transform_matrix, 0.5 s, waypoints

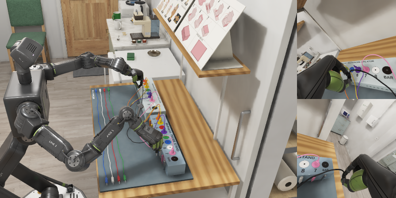R 613 -418 182, 18 -4 -98, 81 -55 17, 1, tips 15 36 124, 16 58 126, 6 45 62, -10 43 56, -22 42 51. L 633 149 189, 17 4 -98, -82 -55 -17, 0, tips 15 -37 124, 17 -58 126, 7 -45 63, -10 -43 56, -22 -42 51. Base. Camera 342 -1471 1148, 18 82 -54, 98 -20 2
right matrix: 0.552 0.814 0.181 0.613 0.831 -0.554 -0.042 -0.418 0.066 0.174 -0.983 0.182; gripper: 0.001; thumb: 0.015 0.036 0.124; index: 0.016 0.058 0.126; middle: 0.006 0.045 0.062; ring: -0.010 0.043 0.056; little: -0.022 0.042 0.051
left matrix: 0.547 -0.819 0.175 0.633 -0.835 -0.550 0.039 0.149 0.065 -0.167 -0.984 0.189; gripper: 0.000; thumb: 0.015 -0.037 0.124; index: 0.017 -0.058 0.126; middle: 0.007 -0.045 0.063; ring: -0.010 -0.043 0.056; little: -0.022 -0.042 0.051
base: 0.000 0.000 0.000

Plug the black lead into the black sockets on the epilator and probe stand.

right matrix: 0.632 0.698 0.336 0.677 0.672 -0.710 0.210 -0.423 0.385 0.093 -0.918 0.170; gripper: 0.000; thumb: 0.018 0.055 0.117; index: 0.019 0.038 0.118; ring: -0.011 0.043 0.056
left matrix: 0.628 -0.706 0.328 0.705 -0.680 -0.702 -0.209 0.070 0.378 -0.092 -0.921 0.185; thumb: 0.019 -0.060 0.114; index: 0.020 -0.035 0.115; little: -0.021 -0.041 0.051
